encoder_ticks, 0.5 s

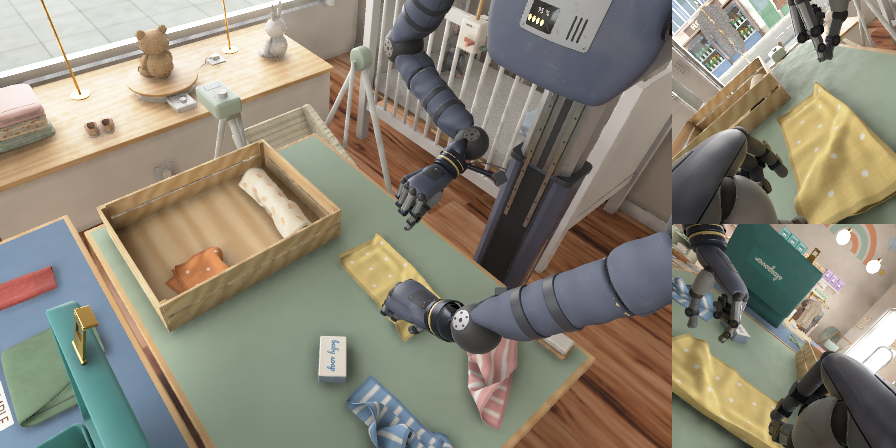R joints -9 32 -73 111 -67 -73 96, 288 -83 883, 47 -1 -88, 88 -1 47, 0, tips 14 38 124, 18 49 125, 6 43 68, -10 41 61, -22 40 55. L joints 70 24 -132 72 6 28 50, 439 54 844, -2 -23 -97, 9 97 -23, 27, tips 15 -17 124, 15 -75 125, 6 -43 74, -10 -41 66, -21 -39 59. Torso joints 878. Base. Camera 872 328 1604, -46 -51 -72, -76 65 3
1945,2415,1217,3312,1284,1221,3136,0,14,38,124,18,49,125,6,43,68,-10,41,61,-22,40,55,2841,2323,544,2868,2116,2364,2613,27,15,-17,124,15,-75,125,6,-43,74,-10,-41,66,-21,-39,59,878,0,0,2048

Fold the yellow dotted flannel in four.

1946,2415,1217,3312,1284,1222,3136,0,14,42,123,18,51,125,6,43,68,-10,42,61,-21,40,55,2935,2299,436,3041,2102,2179,2680,26,15,-18,124,15,-75,125,6,-43,74,-10,-41,65,-21,-39,60,878,0,0,2048
